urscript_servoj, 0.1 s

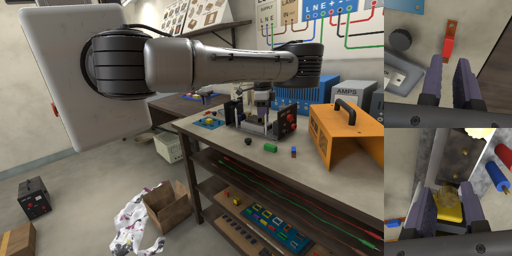R joints 79 18 -92 76 81 -82 117, 593 -62 88, 0 0 -100, 86 52 0, 32. L joints 70 46 -79 72 78 -83 29, 612 367 71, 0 0 -100, -6 100 0, 17. Torso joints 323. Base. Camera -65 -604 395, 46 81 -37, 83 -54 -16
servoj([1.3823, 0.3129, -1.6123, 1.3216, 1.4211, -1.4321, 2.0497]) # right
rq_move(168) # right
servoj([1.2262, 0.7974, -1.3739, 1.2607, 1.3599, -1.4483, 0.5079]) # left
rq_move(210) # left
set_torso([0.323])
set_base([0.000, 0.000, 0.0000])

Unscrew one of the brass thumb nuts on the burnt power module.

servoj([1.3697, 0.3132, -1.5948, 1.3200, 1.4069, -1.4415, 2.5263]) # right
rq_move(255) # right
servoj([1.2244, 0.7959, -1.3742, 1.2587, 1.3589, -1.4459, 0.5075]) # left
set_torso([0.324])
set_base([0.000, 0.000, -0.0001])
